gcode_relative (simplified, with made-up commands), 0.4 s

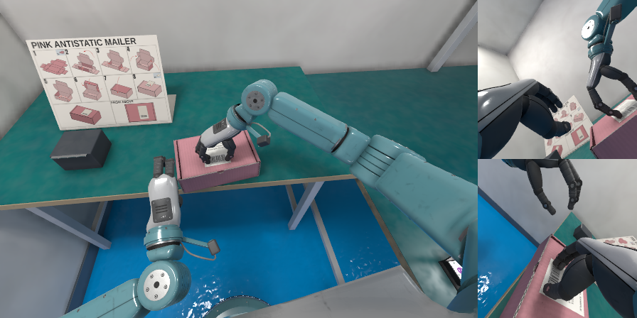R 514 -50 88, 4 2 -100, 16 99 3, 41, tips 14 18 124, 21 74 125, 4 74 125. L 441 66 157, 88 -1 -47, -47 1 -88, 32, tips 15 -24 124, 21 -70 125, 4 -70 125. Base. Head -14 52. Camera 145 -18 547, 60 -15 -78, -25 -97 0

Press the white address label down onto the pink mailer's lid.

T1 G91 G1 X32.4 Y0.4 Z0.9 A0.0 B0.0 C0.0 S40.0
T2 G91 G1 X-0.4 Y16.6 Z9.0 A0.0 B0.1 C-0.2 S49.8
T2 M100 (thumb) 0.0 5.0 0.0
T2 M100 (index) 0.0 -4.2 0.0
T2 M100 (middle) 0.0 -4.1 0.0
